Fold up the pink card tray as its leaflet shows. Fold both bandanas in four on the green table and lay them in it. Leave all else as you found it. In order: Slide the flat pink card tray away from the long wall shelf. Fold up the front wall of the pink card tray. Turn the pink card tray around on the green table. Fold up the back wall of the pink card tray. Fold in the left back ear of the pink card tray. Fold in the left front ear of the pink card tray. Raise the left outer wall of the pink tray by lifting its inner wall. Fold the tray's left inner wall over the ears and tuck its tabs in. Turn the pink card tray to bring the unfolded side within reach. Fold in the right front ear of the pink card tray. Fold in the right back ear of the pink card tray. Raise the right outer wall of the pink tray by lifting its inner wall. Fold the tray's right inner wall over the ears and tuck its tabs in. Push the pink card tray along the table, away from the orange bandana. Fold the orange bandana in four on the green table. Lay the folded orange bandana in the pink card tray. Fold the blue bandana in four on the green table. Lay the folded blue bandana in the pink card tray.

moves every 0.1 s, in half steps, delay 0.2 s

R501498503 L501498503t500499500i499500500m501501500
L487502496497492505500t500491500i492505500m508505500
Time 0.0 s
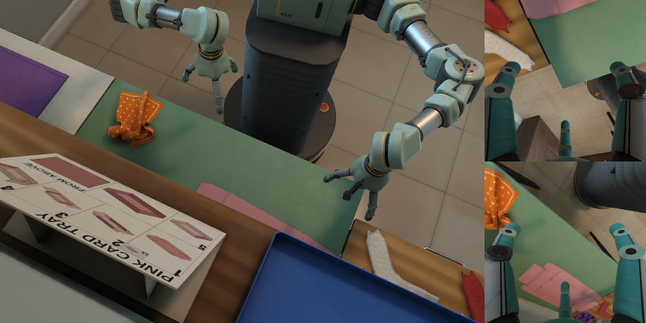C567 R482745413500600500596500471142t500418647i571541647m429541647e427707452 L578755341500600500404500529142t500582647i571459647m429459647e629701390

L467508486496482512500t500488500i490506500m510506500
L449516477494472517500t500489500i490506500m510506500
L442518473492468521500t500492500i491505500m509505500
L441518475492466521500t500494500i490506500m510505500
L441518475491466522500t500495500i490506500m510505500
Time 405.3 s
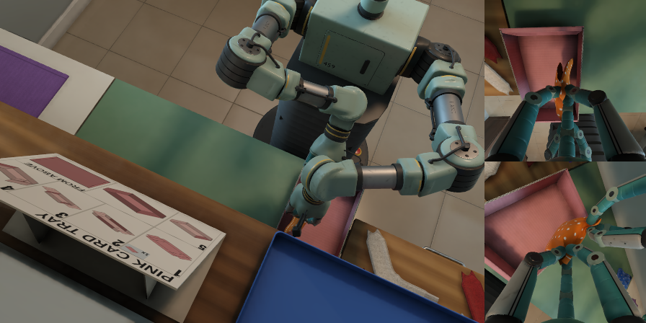C567 R549757342476578442404471502002t500493647i509504649m492508647e500687391 L540757323497600496400496495001t500507647i505492647m491501647e612694333

R475520479 L473522478495500502500
R472520479 L471522479497500501500
R470520480 L468520479
R467520481 L468520479
R474520485 L475522483
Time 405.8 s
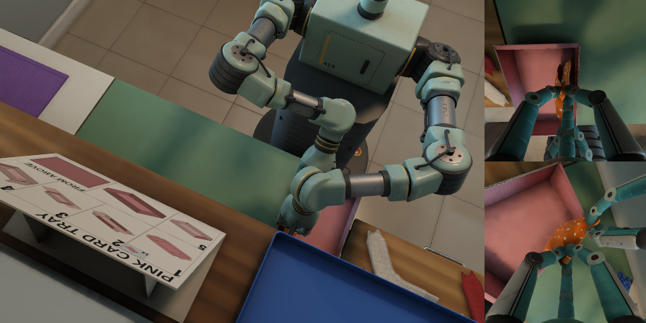C567 R543763337475577441404471502002t500493647i509504649m493508647e496691390 L534763317495600493400495495001t500507647i505492647m491501647e607698333

R486522488 L487522487
R504524488 L504526487
R519528485 L519528485
R530528486 L529528483
R533526488 L531528487
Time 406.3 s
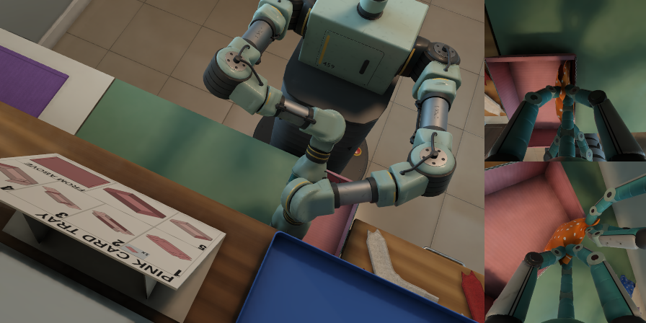C567 R539768332475577441404471503002t500493647i509504649m493508647e493696390 L530769313495600493400495495001t500507647i505492647m491501647e601703334

R530524488 L530526488
R530526490 L530526488
R528524489 L528524489t500484491i483515487m523507486
R527526491 L528526489t500487493i486513490m520506489
R527524491 L526526488
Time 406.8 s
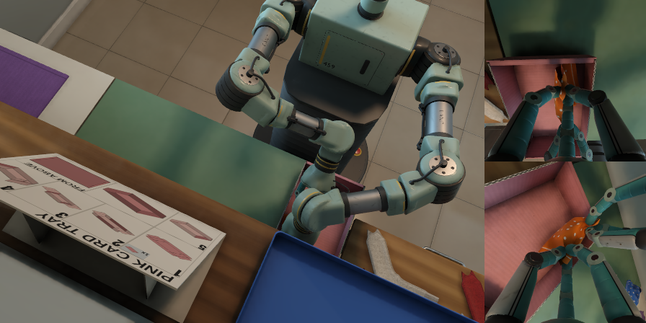C567 R546775329475577441404471502002t500493647i509504649m493508647e499701385 L537775309495600493400495495001t500507647i505492647m491501647e607706331

R527524491 L526526488
R527524491 L525524490i486513489
R524524492 L522524491
R521524493 L522524491t500485492i484514488m521506487
R521524493 L521524493t500487492i486513489m520506488
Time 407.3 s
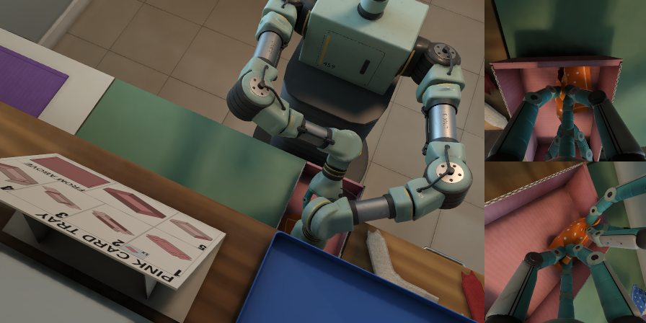C567 R552782326475577441404471502002t500493647i509504649m493508647e506706381 L543782306495600493400495495001t500507647i505492647m491501647e613710329

R521522495 L520522492
R519520494 L520522492t500487493
R518520496 L519522494
R518520496 L517522493
R516518495 L516520495
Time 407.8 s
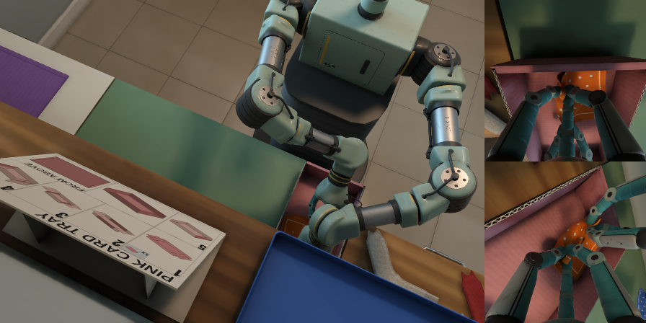C567 R557787324475577441404471502002t500493647i509504649m493508647e511711379 L548788304495600493400495495001t500507647i505492647m491501647e617714328

R513516496 L513516496
R509510500 L510510498t500484491i483515487m523507486
R504504502 Lt500482489i480517484m526509483
Rt500524484i468483473m528480476 Lt500479487i477518481m528510480
Rt500519489i474486481m522484484 Lt500477485i475520477m531512476
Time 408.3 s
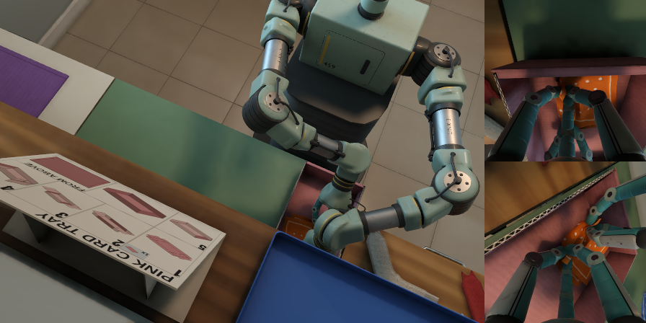C567 R560792322475577441404471502002t500493647i509504649m493508647e515715377 L551792303495600493400495495001t500507647i505492647m491501647e620716327

Rt500514492i480490487m516487489 Lt500475483i473521474m533513473
Rt500513493m516488490 Li472522473m533515472
R501496503498500499500t500508495i486494491m510491493 L499498502499500497500t500483488i480517482m525510481
R503494504497500496500t500497498i498500496m500497497 L500496500497500496500t500499496i497508494m507500494
R504494504494500490500t500490499i505505498m493501499 L501496498494500490500t500510499i510500499m493492499
R505494503492500485500t500489500i506506499m491502500 L502496496492500485500t500511500i512499500m491491500
R508494502490500479500t500490500i507506499m491502500e472508506 L504494496490500479500t500511502i513498502m490489502
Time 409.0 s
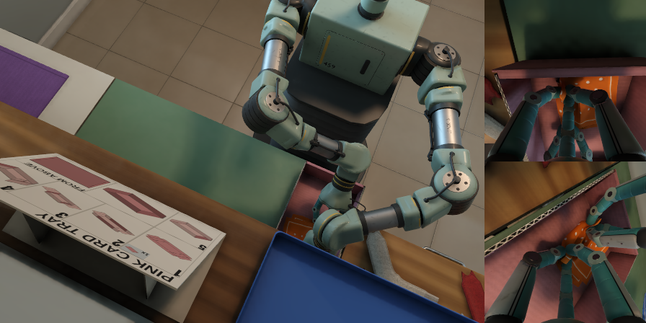C567 R561791322476576440404472503004t500491646i510504647m492507646e515716377 L551792302497600492400496495002t500509646i505492646m491502646e619716327

R509494500489500477500t500496500i504503500m496502501e472512506 L507492495488500476500t500505501i507498501m494490501
R512492499488500476500m499501500e474508507 L511490496487500478500t500501501i502499501m499495501
R512490499488500479500t500501500e477508506 L513490497490500479500t500499500i499500500m502498500
R513488497492500485500e489498504 L513488497492500485500
R512482495496500491500i499500500e502488501 L511482496496500491500m501501500
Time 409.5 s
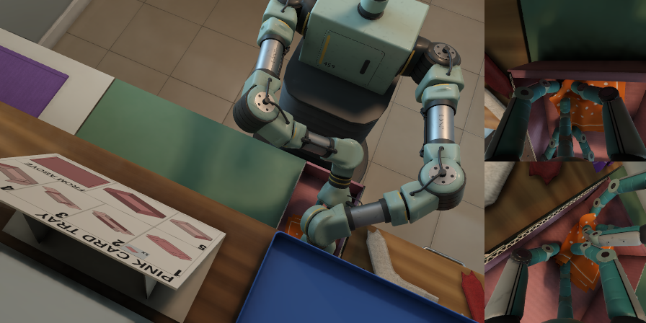C567 R563791322489574434401489504022t500481646i516509646m484509646e510717378 L553791300513598484401512495023t500519647i517491647m483490646e611712329

R512478495e504488500 L513478497
R512470495 L513470500
R507458495501500503500 L513458502501500503500
R506450496503500508500 L509450504504500506500
R506442510507500513500 L509442509505500512500
